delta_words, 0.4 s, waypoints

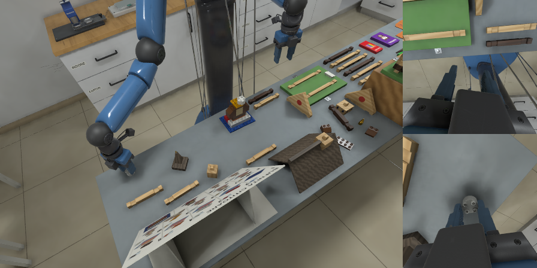R -361 716 388, 0 100 0, -94 0 34, 31. L 294 599 830, 0 100 0, -97 0 -26, 50. Base. Camera 750, -9 80 59, 99 11 0

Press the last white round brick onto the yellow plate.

R down 2 tipaway 0 close 1 L right 0 B500500500
